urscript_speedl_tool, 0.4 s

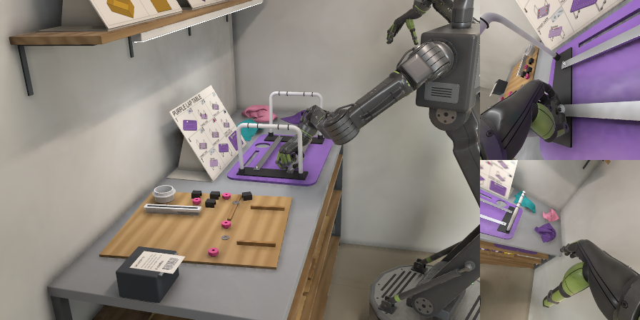R 668 332 2126, 1 100 0, -77 1 64, 96, tips 15 -12 123, 21 106 124, 4 106 125, -13 107 122, -28 104 102. L 153 719 1707, 3 99 -14, 98 0 20, 9, tips 17 -30 106, 18 -63 108, 7 -45 64, -10 -42 57, -22 -41 52. Base. Camera 742, -2 36 93, 100 5 0

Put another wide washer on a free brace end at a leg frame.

speedl(in_tool([0.000, 0.000, 0.000, 0.00, 0.00, 0.00]), a=5) # right
rq_move(0) # right
set_thumb([0.000, 0.000, 0.000]) # right
set_index([0.000, 0.000, 0.000]) # right
set_middle([0.000, 0.000, 0.000]) # right
set_ring([0.000, 0.000, 0.000]) # right
set_little([0.000, 0.000, 0.000]) # right
speedl(in_tool([0.001, -0.001, 0.007, 0.00, 0.00, 0.00]), a=5) # left
rq_move(255) # left
set_thumb([0.000, 0.000, 0.000]) # left
set_index([0.000, 0.000, 0.000]) # left
set_middle([0.000, 0.000, 0.000]) # left
set_ring([0.000, 0.000, 0.000]) # left
set_little([0.000, 0.000, 0.000]) # left
set_base([0.000, 0.000, 0.000])
